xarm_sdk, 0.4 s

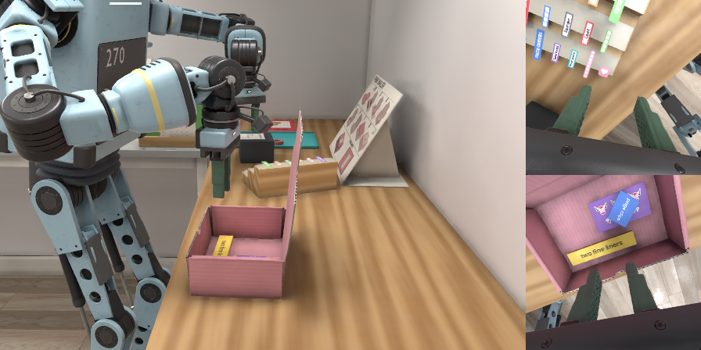R 422 -329 162, -1 0 -100, 1 -100 0, 30. L 348 168 159, -1 0 -100, -77 -64 0, 52. Base. Camera 679 -1230 494, -18 93 -31, 98 20 1
right.set_servo_cartesian([421.7, -329.0, 161.6, 179.8, 0.5, 0.3])
right.set_gripper_position(234)
left.set_servo_cartesian([348.0, 168.0, 159.1, 179.8, 0.3, -50.1])
left.set_gripper_position(401)
base.move(0.0, 0.0, 0.0)

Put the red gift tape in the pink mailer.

right.set_servo_cartesian([421.7, -329.8, 161.3, 179.7, 0.5, 0.3])
left.set_servo_cartesian([350.3, 285.7, 156.6, 179.4, 0.2, -53.9])
base.move(0.0, -0.2, 0.0)
